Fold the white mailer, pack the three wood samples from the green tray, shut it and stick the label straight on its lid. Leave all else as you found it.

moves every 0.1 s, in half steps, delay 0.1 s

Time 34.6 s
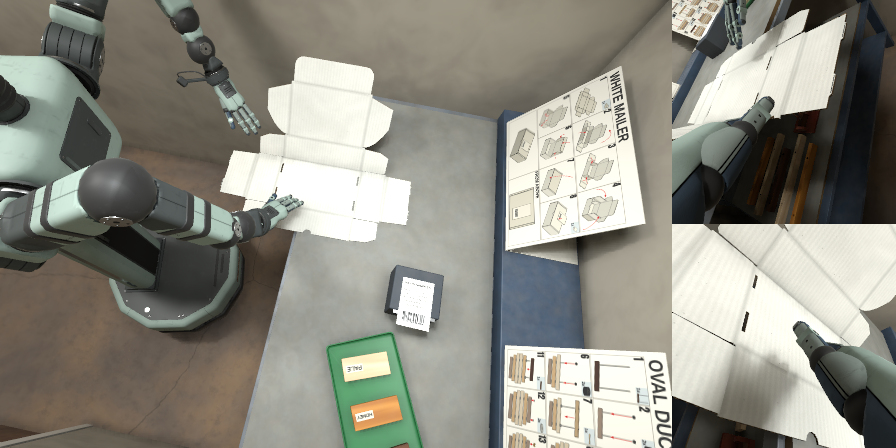C568 R466727337503600504562495578021t547587563i522616586m504625590r486621582e430618297 L435725420495600506433492574023t547413562i522382584m504371585r485378581e396614462

R453536449526502479500 L522454422524506522500i500498497
R457538455528502479500m500502498 L543462427522504520500
R459538455528502479500 L567480443514502514500
R461536457526502479500 L585496460506500506500
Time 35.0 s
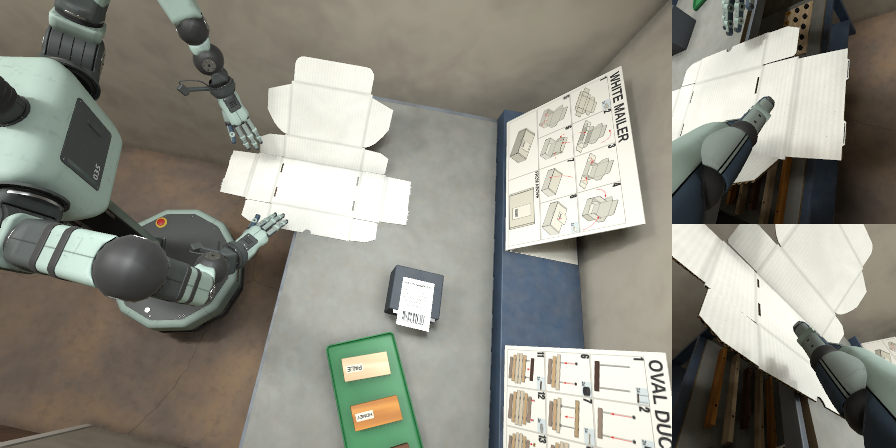C568 R457735327518595524561470574024t547587563i522618584m504629585r485621582e432637273 L441716406480595524439469573023t547413562i522382585m504371585r485378581e409603437

R475522473514502484500i500499500 L595508476
L596510482
R498500504i501503496 L596512484
R498500504 L596512484
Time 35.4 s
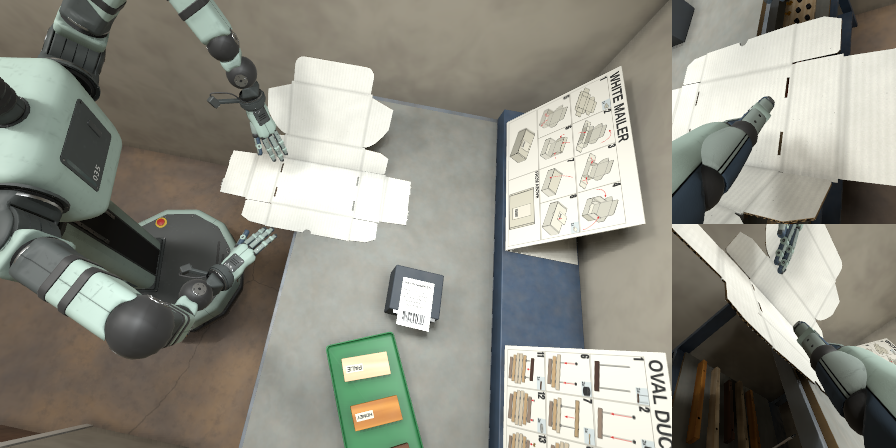C568 R454738322527591532559458570023t547587563i522616587m504629585r485621582e430646266 L461718400479594525440467572023t547413562i522382585m504371585r485378581e420610429

L596510482
R498498500502500500500 L588508482
L556506487
Ri500499500
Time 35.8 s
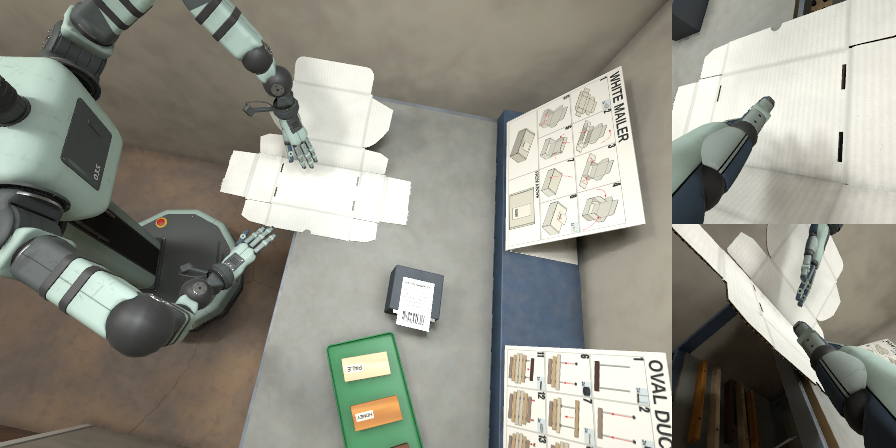C568 R454739322527591532559458569024t547587563i522618584m504629585r485621582e430646266 L480720396479594525440467572023t547413562i522382585m504371585r485378581e428618423

Ri500502497
hold
hold
hold
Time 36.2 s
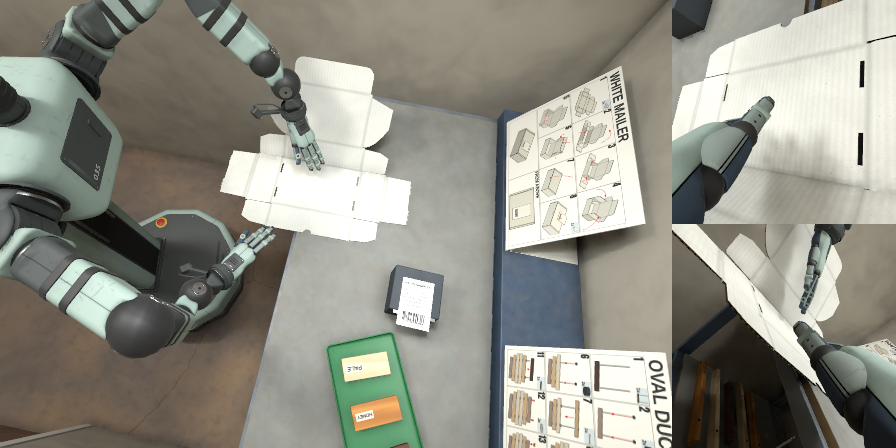C568 R453738322527591532559458569023t547587563i522618585m504629585r485621582e430646265 L481720396479594525439467573023t547413562i522382585m504371585r485378581e428618423

hold
L498500502
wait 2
L500498502
R500500500 L504498500500502500500 B498498502
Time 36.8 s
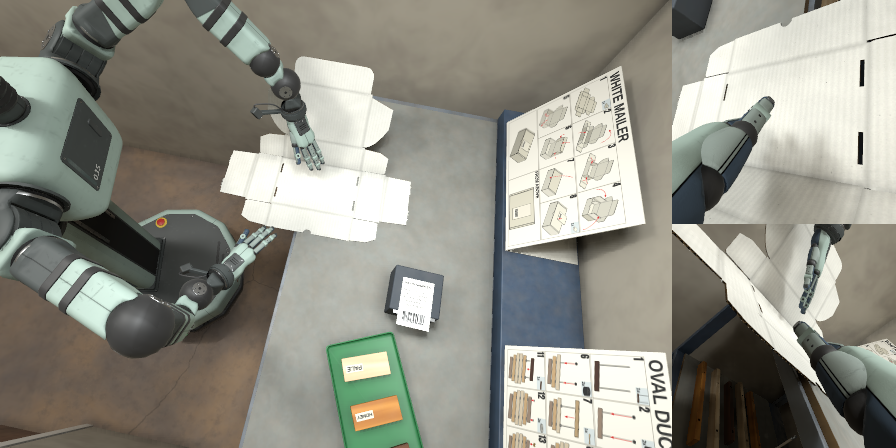C568 R453739322527591532559458569024t547587563i522618585m504629585r485621582e430646266 L481720396479594525439467573023t547413562i522382585m504371585r485378581e428618423

R504500500500502500500 L508500498 B496496505
R504498500500504500500 L510500496500504500500 B495494508
R504498498500504500500 L514498494500504500500 B494493510
R508498500500504500500 L520498495500504500500 B492492512
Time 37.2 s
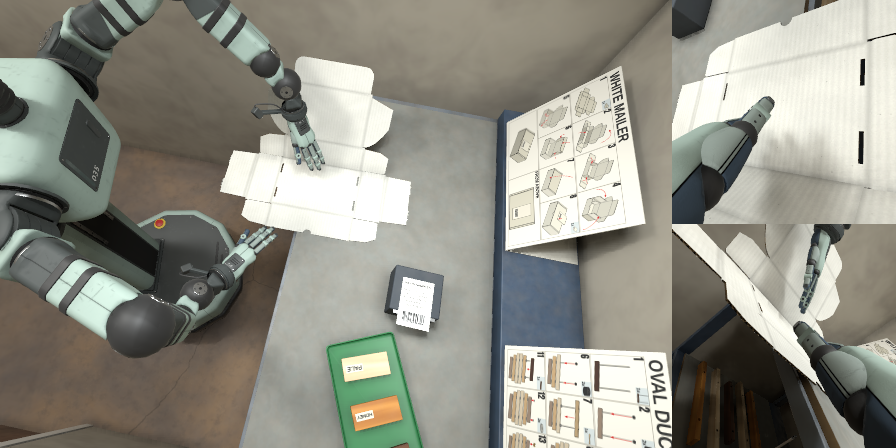C568 R454739322527591532559458569024t547587563i522618585m504629585r485621582e430646265 L481720396479594525440467573023t547413562i522382585m504371585r485378581e426620421

R512500500500506500500 L524498495500506500500 B490490514
R510498500500506498500 L526498495500506500500 B490489515
R510498501500506498500 L526498494500506500500 B490488516
R512498499500506500500 L529498492500506500500 B489488516
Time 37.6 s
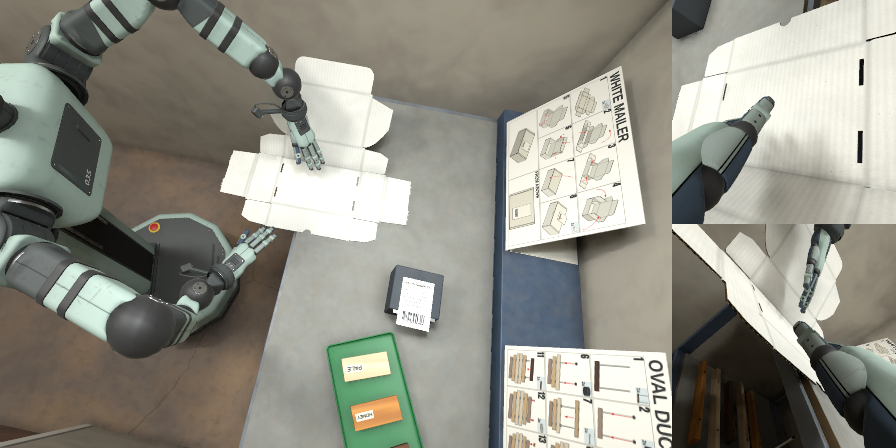C568 R453739322527591532558458569024t547587563i522618585m504629585r485621582e430646265 L481720396479594525440467573023t547413562i522382585m504371585r485378581e422624417

R512500501500508500500 L529500492500506500500 B489488516
R510498501 L527498494500506498500 B489489515
R510498499498506500500 L523498494500506498500 B490490515
R510498501498506500500 L521500496500506500500 B491491513
